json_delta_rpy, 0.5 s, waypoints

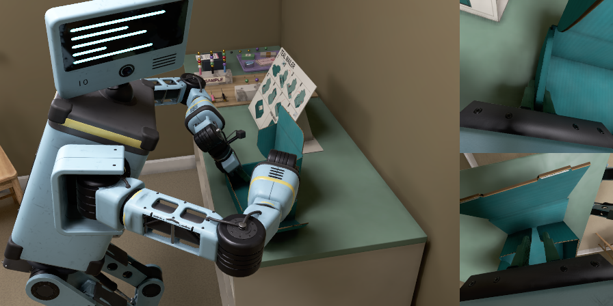R 489 -107 72, -4 31 -95, -100 -5 3, 26. L 465 146 25, 56 4 -82, 7 -100 0, 9. Base. Camera 232 -1115 918, 12 84 -53, 98 -17 -5

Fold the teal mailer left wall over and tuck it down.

{"right": {"position": {"x": 2.6, "y": -1.3, "z": 25.5}, "rotation": {"roll": -0.1, "pitch": -1.0, "yaw": 2.2}, "grip": 0.07}, "left": {"position": {"x": 0.5, "y": 0.6, "z": -9.2}, "rotation": {"roll": 0.2, "pitch": -1.4, "yaw": -0.3}, "grip": 0.06}, "base": {"forward": 0.0, "left": -0.1, "turn_left": 0.0}}
